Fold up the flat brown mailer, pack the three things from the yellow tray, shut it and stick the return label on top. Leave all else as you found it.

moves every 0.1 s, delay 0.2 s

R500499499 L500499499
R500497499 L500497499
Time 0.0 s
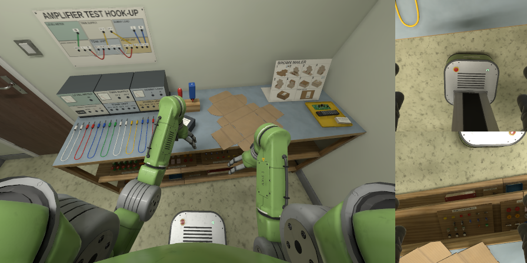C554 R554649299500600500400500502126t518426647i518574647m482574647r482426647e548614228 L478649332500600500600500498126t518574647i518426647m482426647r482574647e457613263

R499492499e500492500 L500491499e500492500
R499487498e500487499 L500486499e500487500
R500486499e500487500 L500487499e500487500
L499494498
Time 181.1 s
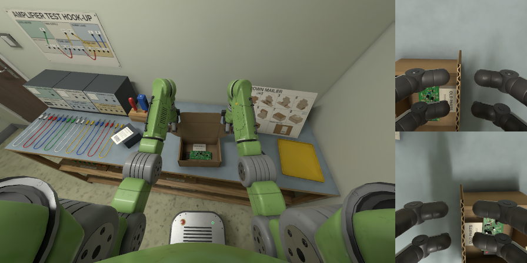C554 R541650356500600500498500400021t518481631i518518631m482518630r482482630e546608282 L466650359500600500503500600021t519519631i518482631m482482631r482518630e456607284

Rt500504500i500495500m500496501 Lt500496500i500505500m500505500r500495500
Rt500504500i500495500m500495500r500505500 Lt500496500i500505500m500505500r500495500
Rt500504500i500495500m500495500r500506500 Lt500496500i500505500m500505500r500495500
Rt500504500i500495500m500495500 Lt500496500i500505500m500505500r500495500
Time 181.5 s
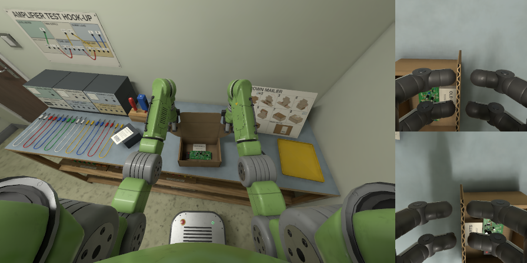C554 R541650356500600500498500400011t518485631i518512631m482513630r482488631e546608282 L466650359500600500503500600012t519515631i518488631m482488631r482512631e457607284

Rt500504500i500495500m500495500r500505500 Lt500495500i500505500m500505500r500495500
Rt500505500i500499500m500495500r500500499 Lt500495500i500501500m500500499r500500499
Rt500505500m500500499 Lt500495499m500500499r500500499
Rt500502498i500494497m500495497r500507496 Lt500494495i500511493m500511493r500489493
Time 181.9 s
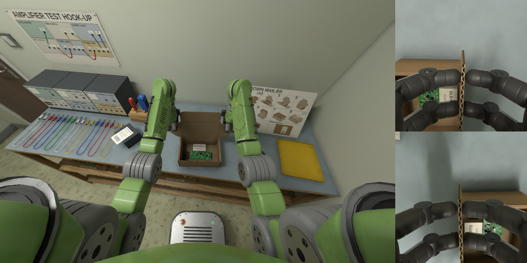C554 R541649356500600500498500400003t518489631i518508631m482509631r482492632e546608282 L466650359500600500503500600003t519511631i518492631m482492631r482508631e457607284

Rt500509492i500482487m500484488r500519488 Lt500488490i500522484m500522485r500478485
Rt500515486i500473477m500474479r500527479 Lt500483485i500530474m500529475r500471476
Rt500517485i500472475m500473476r500529476 Lm500528476
Rt500517486m500473477 Li500528475
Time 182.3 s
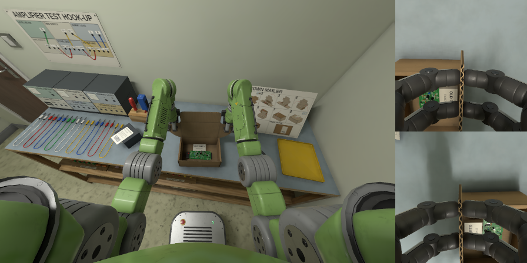C554 R541650356500600500498500400000t518492630i518506631m482507630r482493630e546608282 L466650359500600500503500600000t519507630i518493631m482493630r482507630e457607284

Lm500528477
hold
R500499498500503500500 L500499498500497500500
R499499496500509500500 L500499496500491500500
R499499493500516500500 L500499493500484500500
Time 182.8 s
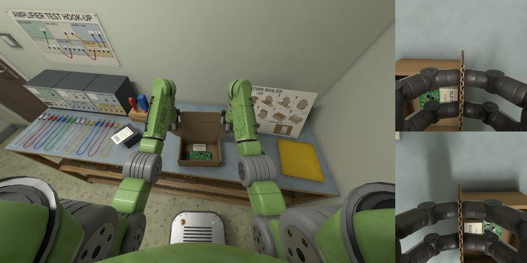C554 R541650356500600500497500400000t518493630i518507630m482507630r482492630e546608282 L466650359500600500503500600000t519507630i518493631m482493630r482508630e456607284

R498499490500522500500e499502495 L501499490500477500500
R497499488500528499500e499499491 L502499488500471501500e501503493
R495499487500533499500 L504499486500467501500
R494499487500536500500 L506499486500464500500
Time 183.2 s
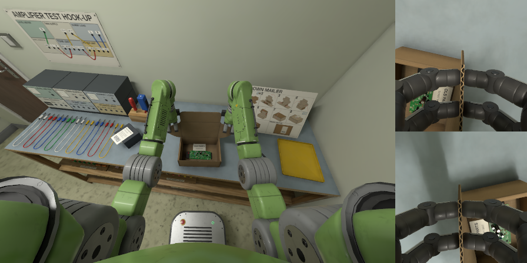C554 R541650354500600500473500404000t518493630i518506630m482507630r482493630e546609280 L467650356500600500477500597000t519507630i518493631m482493630r482507630e456609282

R492500487500537500500 L508501487499463500500
R491499489500537500500 L509500489499463500500
R490499491499537500500 L510500490499464500500
R489499492499537500500 L511500491500464500500
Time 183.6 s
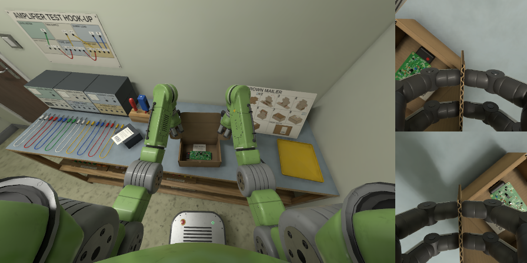C554 R539651350500600500434500425000t518493630i518506631m482507630r482493630e546613277 L469651352500600500438500578000t519507630i518494631m482493630r482508630e457613279

R488499494500537500500 L512499493500463500500
R487499495500536500500 L513499494499463500500
R487499497500535500500 L513499496499465500500
R488499498500534500500 L512499498500467500500
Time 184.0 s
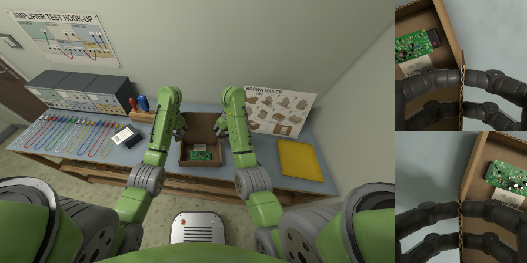C554 R533651346500600500403500474000t518493630i518506631m482507630r482493631e544616275 L474651348500600500405500531000t519507630i518494631m482493631r482507630e458616277

R489499499500531500500 L511500499500470500500
R492501497503523501500 L508501497502477500500
R496503492508510501500 L504503491508489500500
R499506485514501500500 L500506485514499500500
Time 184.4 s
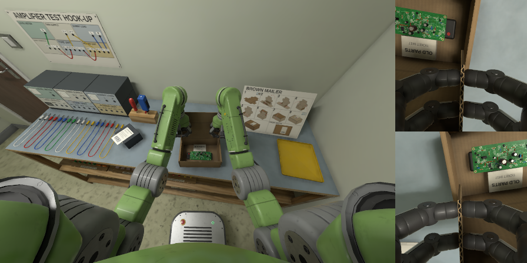C554 R529651346500600500402500519000t518493630i518506631m482507630r482493631e542616275 L479651348500600500401500486000t519507630i518493631m482493631r482507630e460616278

R501509480519497499500 L498510480519504500500
R501512478521495498500 L497513478521505500500
R502515479523495497500 L497516479523505501500
R501517481524496497500 L497518481524504501500
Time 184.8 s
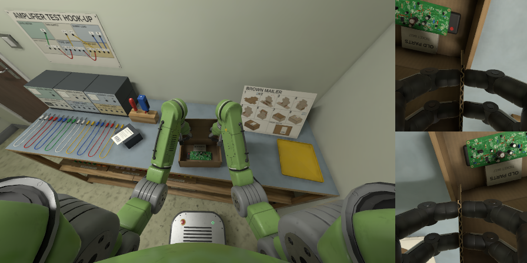C554 R528653341500598521402496521000t518493630i518506631m482507630r482493631e543628265 L479653343500598521401504484000t519507630i518493631m482493631r482508630e459628268

R501519482524497498500 L498521482524503501500
R500521484524498498500 L498522484524502501500
R500522486525499499500 L498524486525501500500
R500522488524500499500 L498524488524500499500
